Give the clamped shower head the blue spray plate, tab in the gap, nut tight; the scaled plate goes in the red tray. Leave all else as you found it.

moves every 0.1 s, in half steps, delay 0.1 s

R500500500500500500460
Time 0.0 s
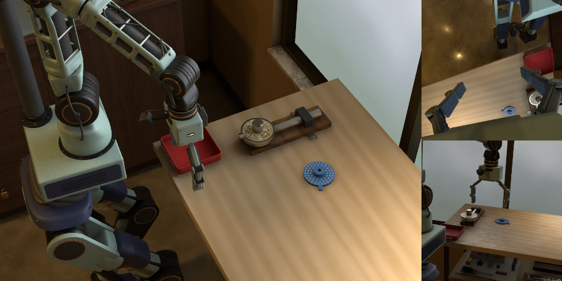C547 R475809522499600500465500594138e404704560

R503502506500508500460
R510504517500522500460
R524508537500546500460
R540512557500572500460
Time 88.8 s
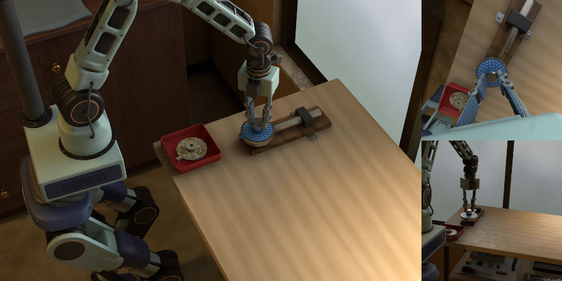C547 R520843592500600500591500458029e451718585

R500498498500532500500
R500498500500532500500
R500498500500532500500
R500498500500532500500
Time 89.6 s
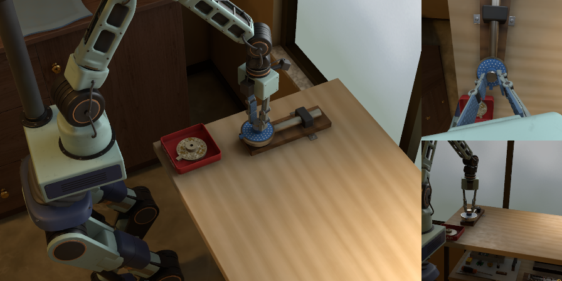C547 R520843592500600500568500426028e450719588

R500500500500498500500
hold
hold
hold
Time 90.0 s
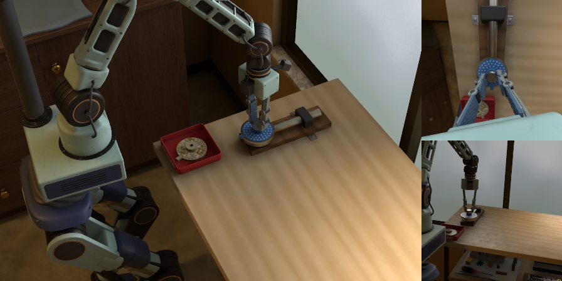C547 R520843592500600500566500425028e450719588

hold
R498500500500498500518
R498498500500498500532
R500484500
R500464500
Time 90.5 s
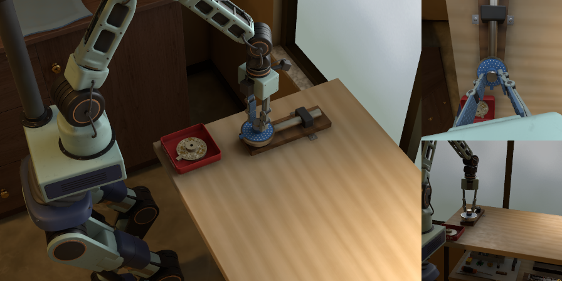C547 R520842592500600500566500425040e450719588

R492434499
R478410496500500500540
R457402491
R441414485
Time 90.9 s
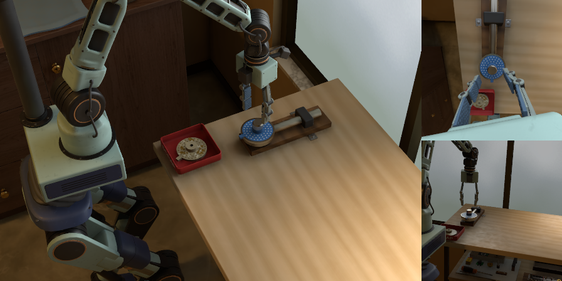C547 R518829591500600500566500425066e442714585

R445438488
R459456491
R476476495
R488488497
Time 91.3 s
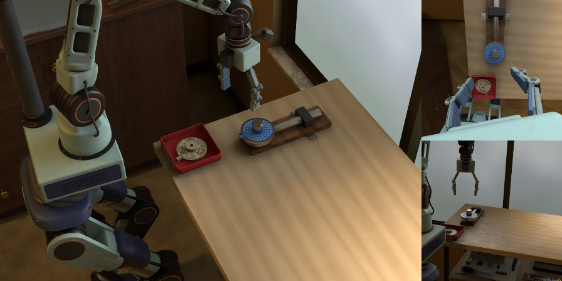C547 R507814588501600500566500425100e427707576

hold
hold
hold
hold
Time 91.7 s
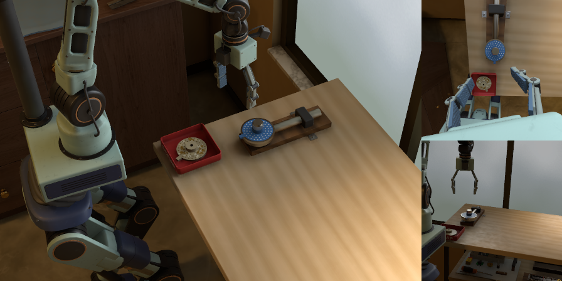C547 R505813588500600500566500425100e426707575

hold
hold
hold
hold
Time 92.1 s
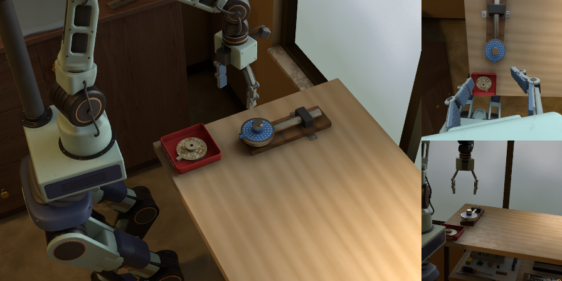C547 R505813588500600500566500425100e426707575

hold
hold
hold
hold
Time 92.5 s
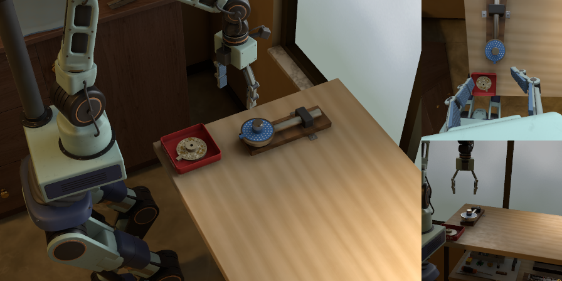C547 R505813588500600500566500425100e426707575

done
